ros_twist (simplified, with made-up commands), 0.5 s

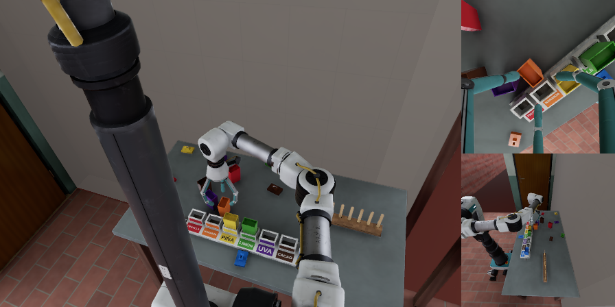R 509 206 129, 0 0 -100, -95 -31 0, 70, tips 0 -42 199, 35 21 199, -35 21 200. Base. Camera -175 -180 1131, 65 31 -70, 35 -93 -8

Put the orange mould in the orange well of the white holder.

twist: {linear: {x: 0.013, y: 0.013, z: -0.029}, angular: {x: 0.00, y: 0.01, z: 0.29}}
gripper: {position: 0.070}
thumb: {thumb_x: 0.000, thumb_y: 0.000, thumb_z: 0.000}
index: {index_x: 0.000, index_y: 0.000, index_z: 0.000}
middle: {middle_x: 0.000, middle_y: 0.000, middle_z: 0.000}
cmd_vel: {linear: {x: 0.000, y: 0.000}, angular: {z: 0.000}}
